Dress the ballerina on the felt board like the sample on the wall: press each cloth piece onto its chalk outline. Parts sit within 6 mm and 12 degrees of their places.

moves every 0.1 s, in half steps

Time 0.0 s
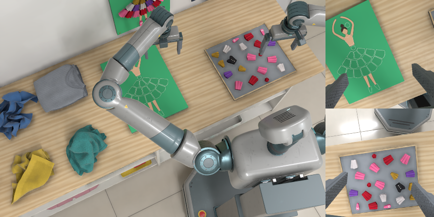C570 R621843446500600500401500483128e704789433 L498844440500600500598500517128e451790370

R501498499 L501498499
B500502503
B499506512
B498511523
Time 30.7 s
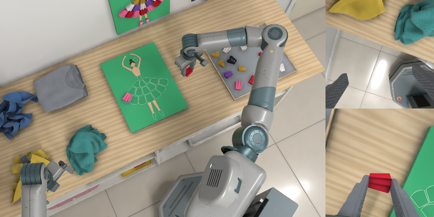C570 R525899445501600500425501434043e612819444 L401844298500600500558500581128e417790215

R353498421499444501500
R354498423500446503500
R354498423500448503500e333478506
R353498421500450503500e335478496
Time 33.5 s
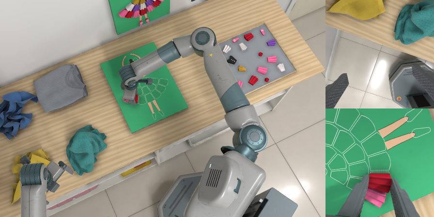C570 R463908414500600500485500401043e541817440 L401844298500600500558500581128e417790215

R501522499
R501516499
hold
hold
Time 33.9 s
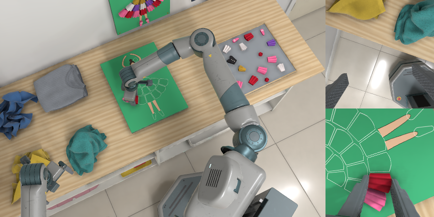C570 R463910413500600500485500401043e541819440 L401844298500600500558500581128e417790215

hold
R503500500500500500510
R503500500500500500506
hold
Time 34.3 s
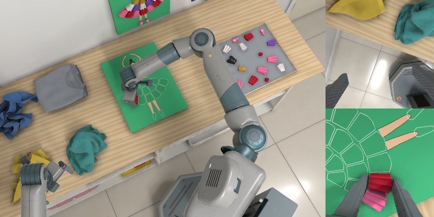C570 R463911413500600500485500401049e541819440 L401844298500600500558500581128e417790215

hold
R503494500
R503482500
R501472501
R501472499
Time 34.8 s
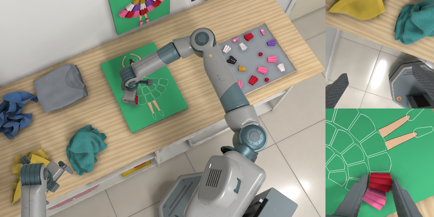C570 R463909414500600500485500401049e541818440 L401844298500600500558500581128e417790215

R501482501500500500476
R504494507
R504502516
hold
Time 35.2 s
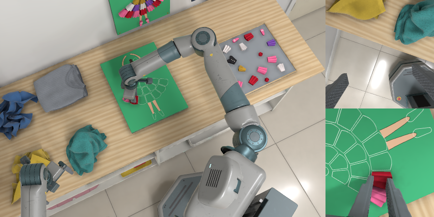C570 R463907415500600500485500401025e542818440 L401844298500600500558500581128e417790215

R503502508
hold
R503498500500500500481
R503498500
hold
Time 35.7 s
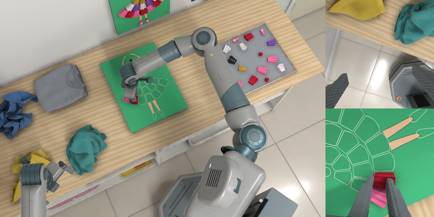C570 R463907416500600500485500401025e542818440 L401844298500600500558500581128e417790215

hold
hold
hold
R501500499
R501506499
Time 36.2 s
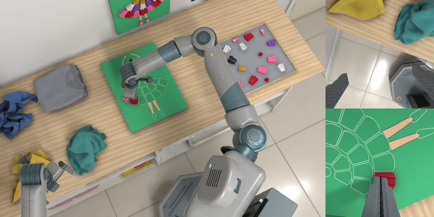C570 R463907416500600500485500401002e542818440 L401844298500600500558500581128e417790215

R501512499
R503512500
hold
hold
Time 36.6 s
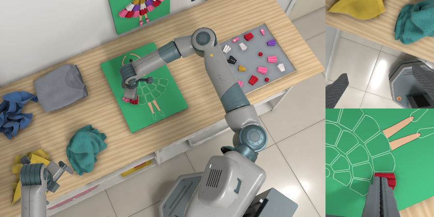C570 R463908416500600500485500401002e542819440 L401844298500600500558500581128e417790215

hold
R503486500
R504466501
R517444506500504500500e518470504
R537436511500508500540e534460508
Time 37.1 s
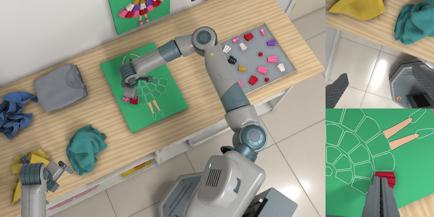C570 R464905416500600500485500401002e543817440 L401844298500600500558500581128e417790215

R574446522500512500540
R606462532500518500537
R634480543500524500500
R651490549500528500500
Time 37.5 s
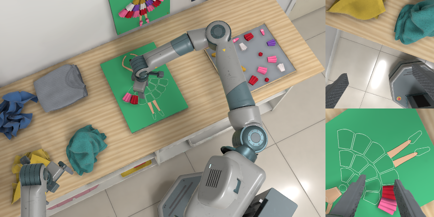C570 R478897421499600500476500403056e559812445 L401844298500600500558500581128e417790215

R661498550500530500500
R664500550499532499500e667514514
R664502550499534499500e670518502
R663500549499536499500e670522491
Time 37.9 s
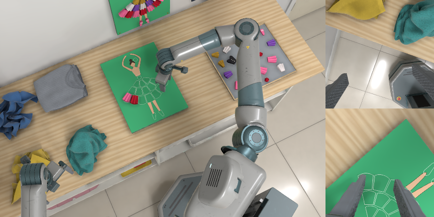C570 R505897429499600500459500409056e587814448 L401844298500600500558500581128e417790215

R663502549500538497500e667530480
R664502550500540497500e667538468
R663502549500540497500e664544457
R663500552501542499500e662548444
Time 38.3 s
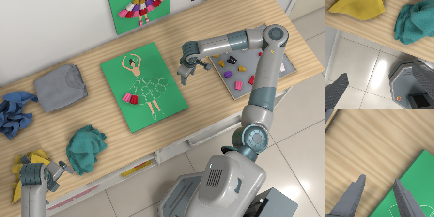C570 R531898438499600500439499420056e616820443 L401844298500600500558500581128e417790215

R663500552501542499500
R661500550500542500500
R661502550500542500500
R661502550501542499500e621558412
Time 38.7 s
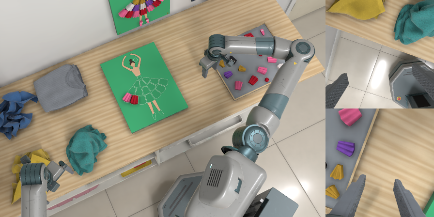C570 R558898447499600500422499437056e643829430 L401844298500600500558500581128e417790215

R663502549500542497500
R663500549500540497500
R663502549500538497500
R664502550500538497500e572540416
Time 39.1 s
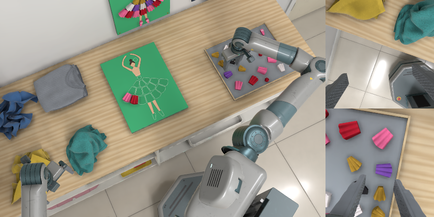C570 R585899455499600500410499457056e660838415 L401844298500600500558500581128e417790216

R661500550501536499500e561536422
R663500552501536499500e549530431
R661502550501534499500e546504436
R660504552501532499500e539488446
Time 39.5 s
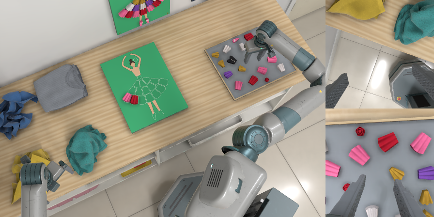C570 R612899463499600500403499476056e670843402 L401844298500600500558500581128e416790216

R650512548501528499500e530486459
R634522543503524497500e518494473
R600534532503518497500e510502484
R565540522503512497500e504502493
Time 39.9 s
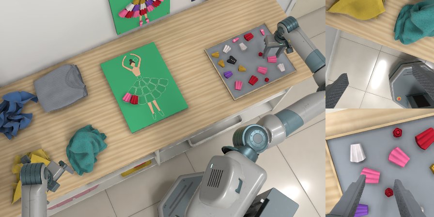C570 R634903471499600500400499491056e674842396 L402844298500600500558500581128e416790216

R533530513e501506496
R513516504e500502500
hold
hold
